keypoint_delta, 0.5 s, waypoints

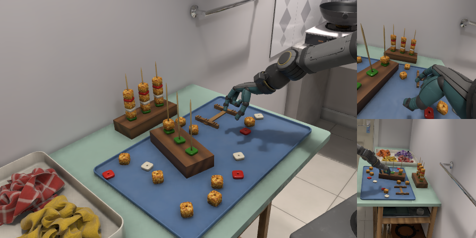R 133 473 821, -46 85 -24, -45 2 89, 30, tips 13 10 104, 13 70 105, 5 36 62. Base. Camera 578, -2 51 86, 100 5 0

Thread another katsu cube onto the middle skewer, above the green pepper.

R617553582452474501463473515t500498500i500501500m500500501 B500500500
